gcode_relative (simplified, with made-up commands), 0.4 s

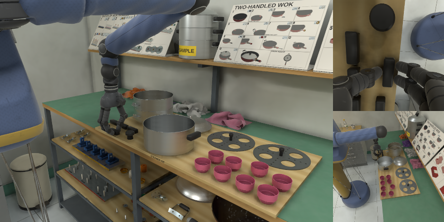R 556 130 37, 0 0 -100, -100 -1 0, 24, tips 0 -24 176, 15 23 178, -15 22 178. Camera -44 -806 473, 68 67 -31, 70 -71 0

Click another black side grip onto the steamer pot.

G91 G1 X0.7 Y0.5 Z16.6 A0.0 B0.0 C0.5 S30.5
M100 (thumb) 0.0 -4.1 0.0
M100 (index) 0.0 2.2 0.0
M100 (middle) 0.0 2.5 0.0
